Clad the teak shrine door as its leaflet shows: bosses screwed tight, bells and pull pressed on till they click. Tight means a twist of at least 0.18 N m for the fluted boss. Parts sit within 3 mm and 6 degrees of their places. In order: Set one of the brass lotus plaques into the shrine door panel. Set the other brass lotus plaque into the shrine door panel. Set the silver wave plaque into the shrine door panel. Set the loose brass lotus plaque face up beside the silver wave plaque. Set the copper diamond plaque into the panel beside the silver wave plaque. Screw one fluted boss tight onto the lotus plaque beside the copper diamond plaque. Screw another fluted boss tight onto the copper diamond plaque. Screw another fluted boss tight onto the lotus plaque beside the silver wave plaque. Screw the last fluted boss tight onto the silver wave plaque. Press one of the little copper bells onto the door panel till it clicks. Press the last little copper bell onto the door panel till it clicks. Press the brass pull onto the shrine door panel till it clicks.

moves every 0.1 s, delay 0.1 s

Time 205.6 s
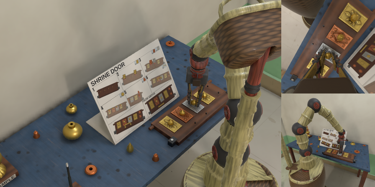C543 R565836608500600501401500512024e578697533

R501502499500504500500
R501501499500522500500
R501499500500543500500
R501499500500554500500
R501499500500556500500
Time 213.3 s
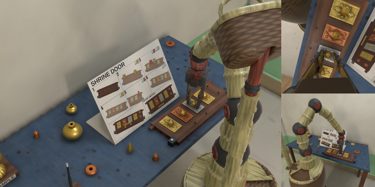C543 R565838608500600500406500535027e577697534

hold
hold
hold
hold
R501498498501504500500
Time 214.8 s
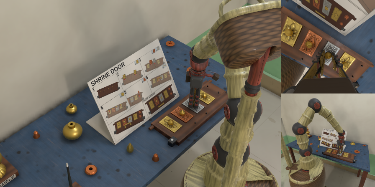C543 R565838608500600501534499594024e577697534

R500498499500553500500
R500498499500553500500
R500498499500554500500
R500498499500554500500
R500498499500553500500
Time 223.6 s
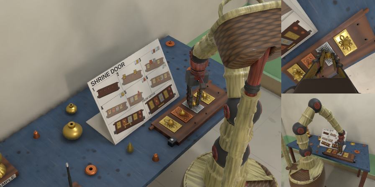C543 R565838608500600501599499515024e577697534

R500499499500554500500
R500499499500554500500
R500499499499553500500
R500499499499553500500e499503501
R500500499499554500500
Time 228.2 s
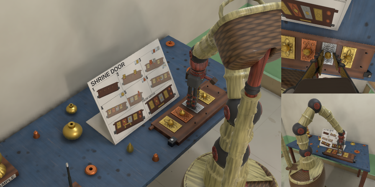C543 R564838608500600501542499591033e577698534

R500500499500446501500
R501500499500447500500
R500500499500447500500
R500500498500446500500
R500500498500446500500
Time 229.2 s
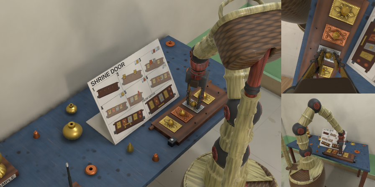C543 R565838608500600501407500536033e578697533

R500500500
hold
hold
R501500499
hold
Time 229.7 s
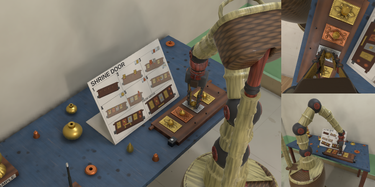C543 R564838608500600501406500535025e577698533

hold
R501500499500513500500
R501500499500534500500
R501500499500551500500
R501500499500557500500
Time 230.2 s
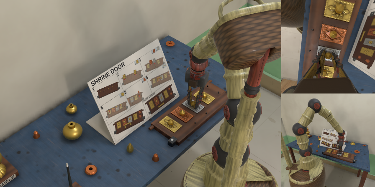C543 R564838608500600501416500554024e577698533

R501500499500558500500
R501500499500558500500
R501500499500559500500
R501500499499559500500
R501500499500558500500
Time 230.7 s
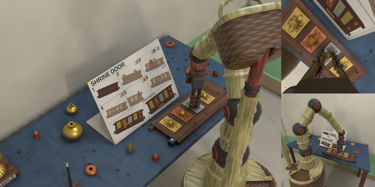C543 R564838608500600501502499600024e577698533

R501500499500558500500
R501500499499558500500
R501500499499559500500
R501500499499558500500
R501500499499559500500
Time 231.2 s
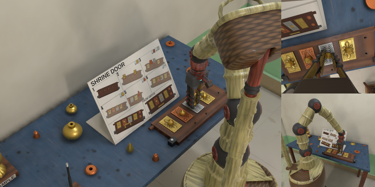C543 R565838608500600501587499550024e577698534

R500501499500559500500
R501501499500559500500
R501501499499559500500
R501501500499559500500
R501501499500559500500
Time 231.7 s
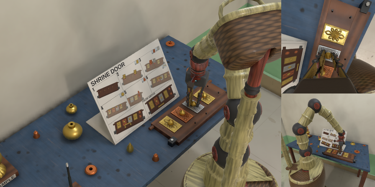C543 R565838608500600501582500443025e577698534

R501501499500559500500
R501501499499559500500
R501501499499559500500
R501501499499547500500
R501501499500525500500
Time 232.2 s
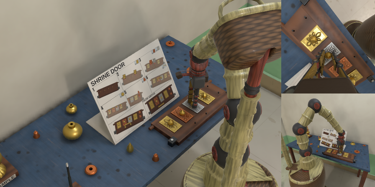C543 R565838608500600501503501400025e577697534

hold
hold
hold
R501501499500510500500
R501501499500518500500
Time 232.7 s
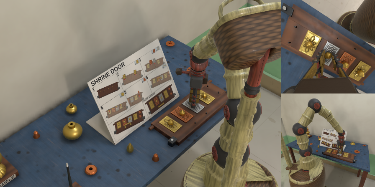C543 R565838608500600501482501402024e577697534

R501501499499522500500
R501501499499521500500
R501501499500514500500
hold
hold
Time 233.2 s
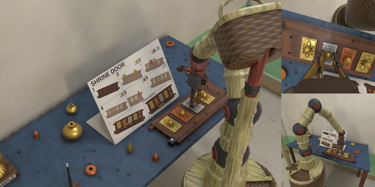C543 R565838608500600501455501411024e577697534

R501501499500510500500
R501501499500518500500
R501501499500521500500
R502501499499521500500
R502501498499515500500
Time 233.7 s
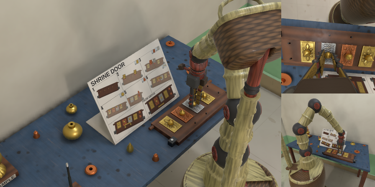C543 R564838608500600501439501421024e577697534

hold
R501501499500502500500
hold
hold
R501501499500501500512
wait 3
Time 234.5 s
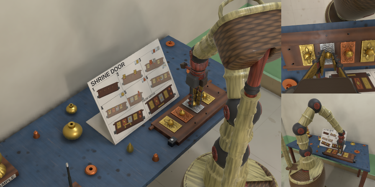C543 R565838608500600501430501429024e577697534

hold
hold
hold
hold
R501499499
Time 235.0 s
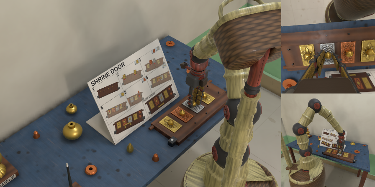C543 R565838608500600501429501429035e577697534

R501491499
R500480497501500500500
R494468489504495501500
R486465477509491502500
R479472466516489504500
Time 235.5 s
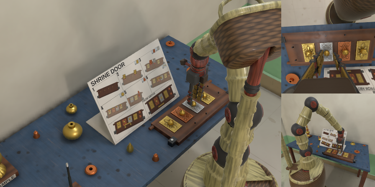C543 R562828604499600507434504425036e579693520

R476483460521488505500
R474491457521488506500
R472494456517487507500
R472497454506487504500
R472498454496487500500
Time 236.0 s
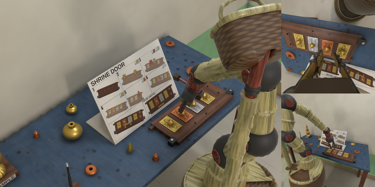C543 R549823584486592536449524417036e588693488

R471499454490487497500
R471499454488487496500
R472500453487486494500
R473500452486486493500
R473501453486487492500
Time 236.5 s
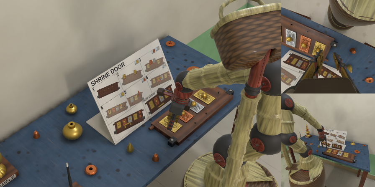C543 R533823557489598515474511404036e597693487

R474502455488488491500
R477504460491489493500
R481505466494490495500
R486507475496492498500
R490510482497495499500
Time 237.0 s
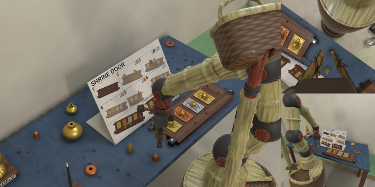C543 R522825539500600502492502400036e592691495

R495511491498497500500
R499509497
R501506500
R502503500
R501501500
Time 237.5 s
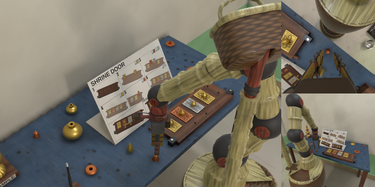C543 R520830535500600500496500400036e587691499

hold
hold
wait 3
R502499501
R502499502
hold
